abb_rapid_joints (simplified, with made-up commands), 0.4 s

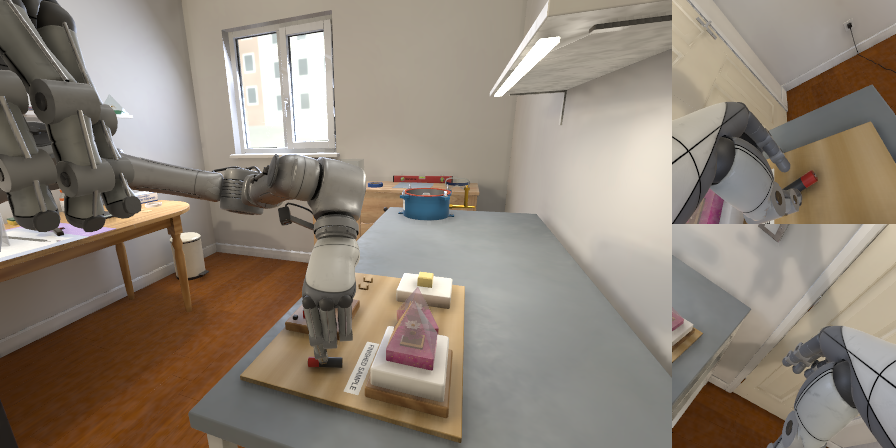R joints 96 39 -53 87 -114 98 -118, 645 -6 303, 0 0 -100, 100 0 0, 104, tips 9 -10 133, 25 112 135, 7 113 135, -11 113 131. L joints 52 55 -39 93 92 -71 -30, 689 245 44, 0 0 -100, -34 94 0, 11, tips 15 -31 134, 16 -69 135, 7 -47 80, -11 -44 71. Torso joints 670. Camera 878 -102 328, -41 87 -27, 91 42 -3
T_ROB_R: MoveAbsJ [95.7,39.2,-52.8,86.7,-114.3,98.1,-118.3], v10, fine, tool0;
T_ROB_R: g_MoveTo 103.7;
T_ROB_R: Set_thumb [8.8,-9.9,133.1];
T_ROB_R: Set_index [24.9,112.2,134.9];
T_ROB_R: Set_middle [6.5,112.7,135.3];
T_ROB_R: Set_ring [-11.4,113.1,131.4];
T_ROB_L: MoveAbsJ [52.4,54.5,-39.3,93.3,92.0,-70.8,-30.4], v10, fine, tool0;
T_ROB_L: g_MoveTo 11.3;
T_ROB_L: Set_thumb [15.3,-30.8,133.7];
T_ROB_L: Set_index [16.4,-69.3,135.1];
T_ROB_L: Set_middle [6.9,-47.2,79.9];
T_ROB_L: Set_ring [-10.9,-43.6,71.1];
Set_torso [670.0];

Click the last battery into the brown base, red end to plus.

T_ROB_L: MoveAbsJ [51.1,53.7,-39.8,92.5,90.9,-69.6,-31.5], v50, fine, tool0;
T_ROB_L: g_MoveTo 5.2;
T_ROB_L: Set_thumb [15.7,-34.1,134.5];
T_ROB_L: Set_index [16.8,-63.8,135.3];
T_ROB_L: Set_middle [6.9,-47.2,80.7];
T_ROB_L: Set_ring [-10.9,-43.6,71.9];
